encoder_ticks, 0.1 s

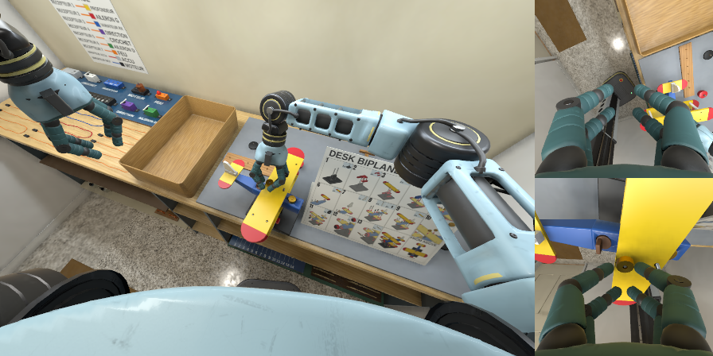R joints 82 10 -92 75 -75 89 -14, 409 29 214, -38 8 -92, -20 -98 0, 26, tips 18 -20 130, 19 22 131, -19 12 128, -19 -11 128. L joints 113 85 -86 120 -74 112 1, 359 358 416, 0 0 -100, 80 -60 0, 26, tips 19 21 131, 19 -21 131, -19 -21 131, -19 21 131. Torso joints 856. Base. Head 5 57. Camera 123 8 692, 54 4 -84, 8 -100 0
2976,2159,996,2903,1198,3064,1891,26,18,-20,130,19,22,131,-19,12,128,-19,-11,128,3332,3010,1069,3408,1204,3321,2060,26,19,21,131,19,-21,131,-19,-21,131,-19,21,131,856,0,0,2048,2100,2699

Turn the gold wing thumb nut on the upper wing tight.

2978,2132,989,2874,1191,3098,1794,26,18,-21,131,19,22,131,-19,20,131,-19,-20,130,3333,3009,1069,3409,1205,3322,2062,26,19,22,131,19,-21,131,-19,-21,131,-19,20,130,856,0,0,2048,2099,2699
